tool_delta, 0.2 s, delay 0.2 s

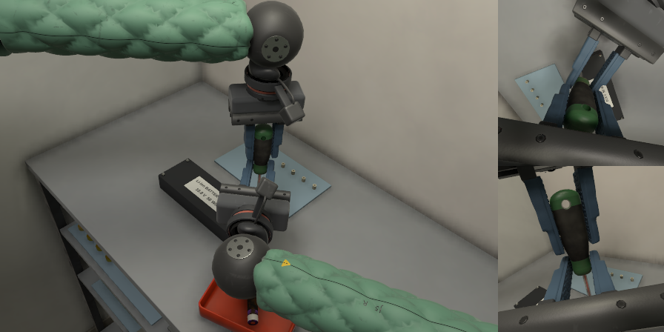R 38 511 567, 13 0 99, 99 0 -13, 25. L 39 476 571, -1 100 1, -99 0 -16, 32. Base. Camera 698, 2 67 74, 100 -4 0

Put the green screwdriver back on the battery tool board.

R500500501500500500475 L499501501500500500520 B500500500
